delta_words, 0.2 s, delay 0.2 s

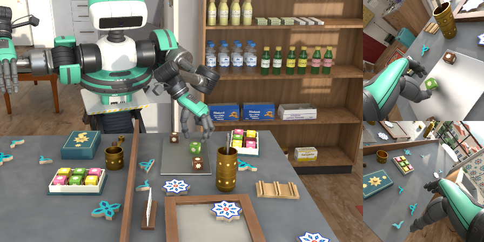R -512 373 1174, 0 100 0, 35 0 -93, 96, tips 15 -12 123, 21 106 124, 4 106 125, -13 107 122, -28 104 102. L 44 541 1152, 0 100 -1, -92 0 38, 40, tips 15 -20 125, 24 -75 126, 7 -75 125, -10 -40 66, -21 -40 60. Base. Camera 602, 0 39 92, 100 0 0

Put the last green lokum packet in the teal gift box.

R right 0t500500500 L down 21 near 1 open 1t500500500i500500500m500500500r500500500l500500499 B500500500
